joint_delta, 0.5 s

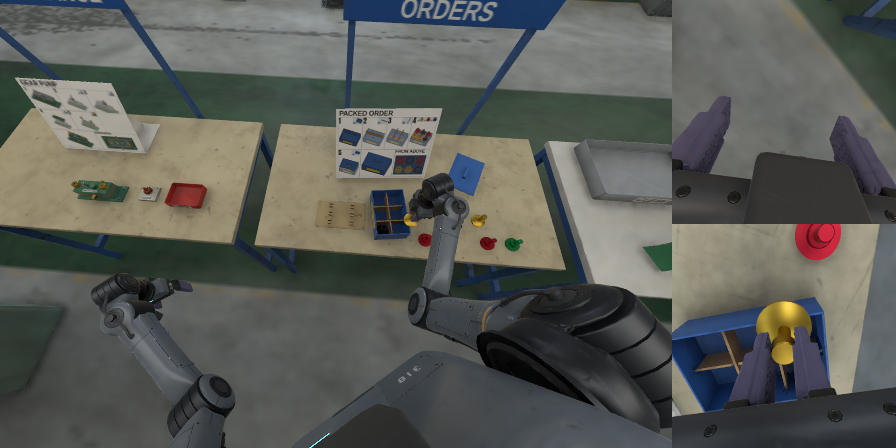R joints 5 -6 49 100 -44 -102 -68, 347 -460 139, -1 0 -100, -88 47 1, 21. L joints 21 8 21 71 -14 -93 -8, 527 418 135, 0 0 -100, 0 -100 0, 94. Torso joints 638. Base. Camera 208 -28 925, 31 -18 -93, -51 -86 0

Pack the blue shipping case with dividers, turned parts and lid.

R541551329400548527628480 L499499501501500500500500 B500500500
